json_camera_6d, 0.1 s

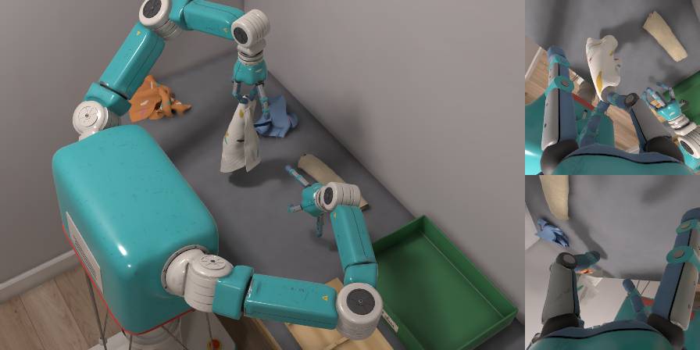R 104 69 1732, -38 8 92, -83 42 -37, 50, tips 0 -32 123, 96 0 108, 0 32 123, -95 0 110. L -31 -195 1668, -2 65 76, 84 -40 37, 0, tips 0 -1 121, 81 0 120, 0 -14 122, -75 0 122. Base. Camera 1484, 2 -65 -76
{"right": {"position": [0.104, 0.069, 1.732], "rotation": [0.419, 0.903, 0.093, -0.825, 0.422, -0.375], "gripper": 0.050, "thumb": [0.000, -0.032, 0.123], "index": [0.096, 0.000, 0.108], "middle": [0.000, 0.032, 0.123], "ring": [-0.095, 0.000, 0.110]}, "left": {"position": [-0.031, -0.195, 1.668], "rotation": [-0.545, -0.641, 0.540, 0.838, -0.403, 0.368], "gripper": 0.000, "thumb": [0.000, -0.001, 0.121], "index": [0.081, 0.000, 0.120], "middle": [0.000, -0.014, 0.122], "ring": [-0.075, 0.000, 0.122]}, "base": [0.000, 0.000, 0.000]}

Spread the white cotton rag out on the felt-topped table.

{"right": {"position": [0.104, 0.069, 1.732], "rotation": [0.419, 0.903, 0.093, -0.825, 0.422, -0.375], "gripper": 0.051, "thumb": [0.000, -0.032, 0.123], "index": [0.096, 0.000, 0.108], "middle": [0.000, 0.032, 0.123], "ring": [-0.097, 0.000, 0.108]}, "left": {"position": [-0.031, -0.195, 1.668], "rotation": [-0.545, -0.641, 0.540, 0.838, -0.403, 0.368], "gripper": 0.000, "thumb": [0.000, -0.014, 0.111], "index": [0.085, 0.000, 0.117], "middle": [0.000, 0.008, 0.109], "ring": [-0.076, 0.000, 0.122]}, "base": [0.000, 0.000, 0.000]}
